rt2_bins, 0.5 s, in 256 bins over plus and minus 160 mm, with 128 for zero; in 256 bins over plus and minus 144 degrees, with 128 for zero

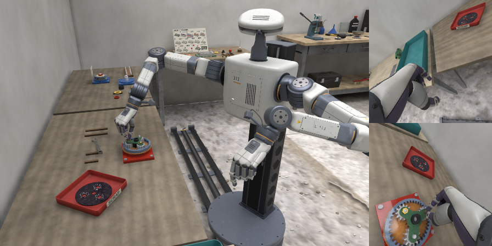R 546 -331 88, 0 0 -100, 99 12 0, 0, tips 15 39 123, 17 51 124, 6 44 65, -9 40 59, -21 40 53. L 494 277 162, 0 0 -100, -99 17 0, 32, tips 15 -14 124, 15 -79 126, 6 -43 74, -9 -40 66, -21 -39 60. Base. Camera 1109 682 705, -61 -67 -44, -74 67 -1

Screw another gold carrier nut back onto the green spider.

0 128 127 128 128 128 79 254 128 130 127 129 126 127 128 129 128 127 130 127 127 130 127 128 128 128 128 128 128 170 128 128 128 128 128 128 128 128 128 128 128 128 128 128 128 128 128 128
